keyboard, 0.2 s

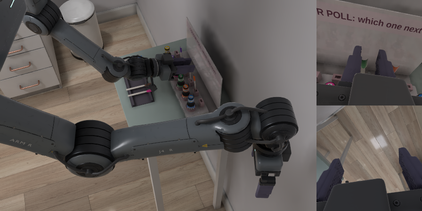R 176 806 415, 0 100 0, -7 0 -100, 94. L 39 1029 974, 91 28 29, 30 1 -95, 27. Base. Camera 1162, -6 79 61, 100 7 0

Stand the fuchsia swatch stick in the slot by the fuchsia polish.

L> a8 f1 s3 k2 j8
